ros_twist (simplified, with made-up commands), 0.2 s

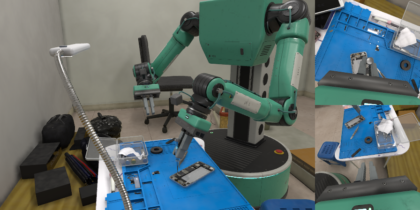R 538 -123 101, 37 59 -72, 84 -54 -1, 11. L 707 169 77, 42 -19 -89, -41 -91 0, 9. Camera 1198 578 410, -68 -68 -28, -70 71 -3

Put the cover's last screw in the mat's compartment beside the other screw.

right_twist: {linear: {x: 0.000, y: 0.000, z: 0.000}, angular: {x: 0.00, y: 0.00, z: 0.00}}
right_gripper: {position: 0.011}
left_twist: {linear: {x: -0.001, y: 0.001, z: 0.011}, angular: {x: 0.00, y: 0.00, z: 0.00}}
left_gripper: {position: 0.000}
